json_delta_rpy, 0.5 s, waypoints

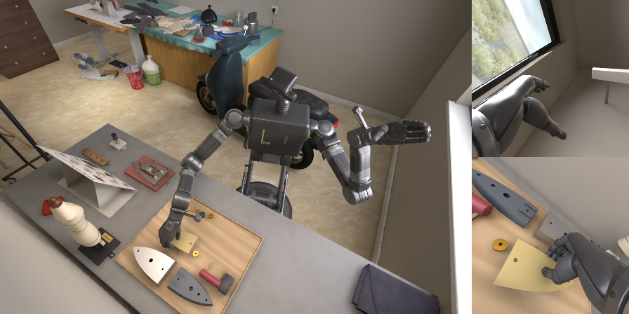R 617 -380 40, 1 1 -100, 93 -36 1, 22, tips 14 28 124, 21 66 125, 4 65 126, -12 63 122, -27 62 109. L 412 310 663, 84 -32 44, 0 -81 -59, 96, tips 15 12 123, 21 -106 124, 4 -106 125, -13 -107 122, -28 -104 102. Base. Camera 986 -58 1088, -66 -11 -74, -19 98 3

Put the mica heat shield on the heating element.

{"right": {"position": {"x": 3.9, "y": 1.5, "z": -0.9}, "rotation": {"roll": 0.0, "pitch": 0.6, "yaw": -4.0}, "grip": 0.08, "thumb": {"thumb_x": 1.0, "thumb_y": 13.0, "thumb_z": -4.0}, "index": {"index_x": -0.3, "index_y": -7.6, "index_z": -2.0}, "middle": {"middle_x": 0.4, "middle_y": -5.2, "middle_z": -2.5}, "ring": {"ring_x": 0.2, "ring_y": -1.7, "ring_z": -0.5}, "little": {"little_x": 0.1, "little_y": 0.4, "little_z": 0.0}}, "left": {"position": {"x": -0.2, "y": 0.2, "z": 0.0}}, "base": {"forward": 0.0, "left": 0.1, "turn_left": 0.0}}
